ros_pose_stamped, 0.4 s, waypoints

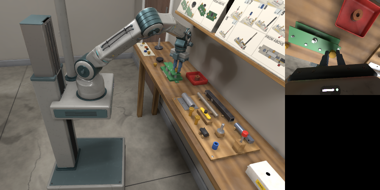R 566 177 78, 0 -1 -100, 63 -77 1, 24. Base. Camera 248 -942 679, 8 81 -58, 100 -6 6
pose: {position: {x: 0.5661, y: 0.1771, z: 0.0777}, orientation: {x: 0.941, y: 0.337, z: -0.004, w: 0.006}}
gripper: {position: 0.0236}
base: {forward: 0.0000, left: 0.0000, turn_left: 0.000}

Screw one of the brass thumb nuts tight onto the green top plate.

pose: {position: {x: 0.5661, y: 0.1772, z: 0.0699}, orientation: {x: 0.944, y: 0.329, z: -0.005, w: 0.005}}
gripper: {position: 0.0141}
